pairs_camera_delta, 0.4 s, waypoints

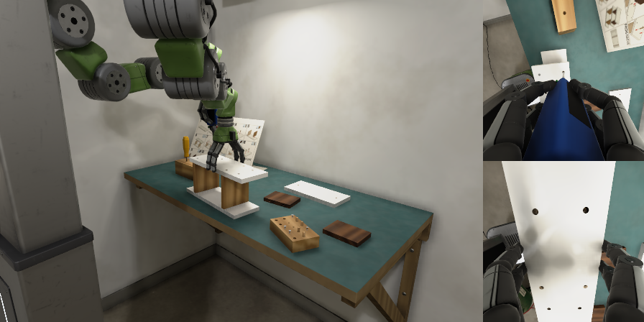R -59 13 1180, 0 96 28, 78 -18 60, 113, tips 19 -67 148, 18 63 148, -18 63 148, -18 -66 147. L -117 -166 1264, 1 96 27, 86 -15 49, 18, tips 21 15 144, 18 -18 145, -18 -17 145, -18 17 145. Base. Camera 503, 0 -96 -28

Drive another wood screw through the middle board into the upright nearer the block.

R: position x=+1 y=+9 z=+1 rotation rx=-0.6 ry=-0.2 rz=-0.2 grip=-15 thumb thumb_x=+0 thumb_y=+39 thumb_z=+2 index index_x=+0 index_y=-66 index_z=-10 middle middle_x=+0 middle_y=-67 middle_z=-11 ring ring_x=+0 ring_y=+72 ring_z=-10 | L: position x=-1 y=+21 z=+5 rotation rx=-0.7 ry=+0.2 rz=+0.4 grip=-15 thumb thumb_x=-3 thumb_y=-32 thumb_z=-20 index index_x=-2 index_y=+47 index_z=-32 middle middle_x=+0 middle_y=+47 middle_z=-34 ring ring_x=+0 ring_y=-47 ring_z=-34 | base forward=+0 left=+0 turn_left=+0.0
